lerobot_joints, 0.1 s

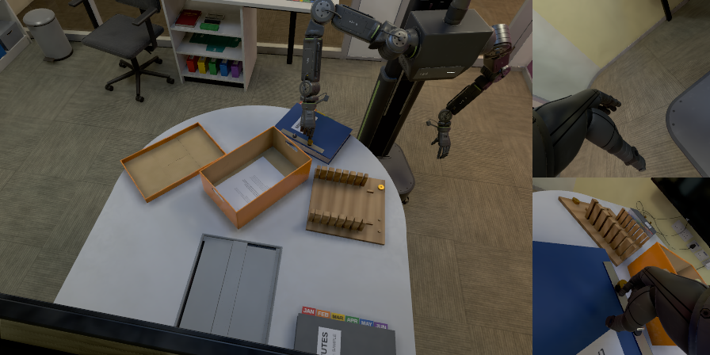R joints 55 123 -111 117 35 1 49, 206 -530 820, 0 1 -100, 99 -11 0, 25, tips 12 13 105, 12 63 105, 6 36 62, -8 34 55, -18 33 50. L joints -26 42 -60 83 -69 -42 124, 105 244 502, 0 0 -100, -100 0 0, 81, tips 13 10 103, 18 -89 104, 3 -90 105, -11 -90 102, -24 -88 86. Torso joints 698. Base. Camera 1180 -835 1914, -57 7 -82, 10 100 1
{"right_j1.pos": 54.8, "right_j2.pos": 123.4, "right_j3.pos": -111.1, "right_j4.pos": 117.3, "right_j5.pos": 34.9, "right_j6.pos": 1.1, "right_j7.pos": 48.8, "right_grip.pos": 30, "right_thumb_x.pos": 12.0, "right_thumb_y.pos": 12.6, "right_thumb_z.pos": 104.9, "right_index_x.pos": 11.9, "right_index_y.pos": 63.1, "right_index_z.pos": 105.2, "right_middle_x.pos": 5.6, "right_middle_y.pos": 36.5, "right_middle_z.pos": 62.0, "right_ring_x.pos": -8.1, "right_ring_y.pos": 33.8, "right_ring_z.pos": 55.5, "right_little_x.pos": -18.1, "right_little_y.pos": 33.2, "right_little_z.pos": 49.5, "left_j1.pos": -26.2, "left_j2.pos": 42.4, "left_j3.pos": -60.1, "left_j4.pos": 83.2, "left_j5.pos": -68.6, "left_j6.pos": -41.8, "left_j7.pos": 123.9, "left_grip.pos": 100, "left_thumb_x.pos": 12.6, "left_thumb_y.pos": 10.3, "left_thumb_z.pos": 103.3, "left_index_x.pos": 17.7, "left_index_y.pos": -89.1, "left_index_z.pos": 104.2, "left_middle_x.pos": 3.4, "left_middle_y.pos": -89.6, "left_middle_z.pos": 105.2, "left_ring_x.pos": -10.5, "left_ring_y.pos": -90.1, "left_ring_z.pos": 102.1, "left_little_x.pos": -23.7, "left_little_y.pos": -87.9, "left_little_z.pos": 85.7, "t1.pos": 697.9, "forward.pos": 0.0, "left.pos": 0.0, "turn_left.pos": 0.0}

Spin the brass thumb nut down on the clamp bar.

{"right_j1.pos": 56.2, "right_j2.pos": 122.8, "right_j3.pos": -110.8, "right_j4.pos": 119.0, "right_j5.pos": 34.9, "right_j6.pos": -1.7, "right_j7.pos": 48.7, "right_grip.pos": 32, "right_thumb_x.pos": 12.1, "right_thumb_y.pos": 13.4, "right_thumb_z.pos": 104.9, "right_index_x.pos": 12.5, "right_index_y.pos": 65.5, "right_index_z.pos": 105.0, "right_middle_x.pos": 5.6, "right_middle_y.pos": 36.4, "right_middle_z.pos": 62.0, "right_ring_x.pos": -8.1, "right_ring_y.pos": 33.8, "right_ring_z.pos": 55.6, "right_little_x.pos": -17.9, "right_little_y.pos": 33.3, "right_little_z.pos": 49.6, "left_j1.pos": -26.2, "left_j2.pos": 42.4, "left_j3.pos": -60.1, "left_j4.pos": 83.3, "left_j5.pos": -68.5, "left_j6.pos": -41.9, "left_j7.pos": 123.7, "left_grip.pos": 100, "left_thumb_x.pos": 12.6, "left_thumb_y.pos": 10.3, "left_thumb_z.pos": 103.3, "left_index_x.pos": 17.7, "left_index_y.pos": -89.1, "left_index_z.pos": 104.2, "left_middle_x.pos": 3.4, "left_middle_y.pos": -89.6, "left_middle_z.pos": 105.2, "left_ring_x.pos": -10.5, "left_ring_y.pos": -90.1, "left_ring_z.pos": 102.1, "left_little_x.pos": -23.7, "left_little_y.pos": -87.9, "left_little_z.pos": 85.7, "t1.pos": 697.8, "forward.pos": 0.0, "left.pos": 0.1, "turn_left.pos": 0.0}
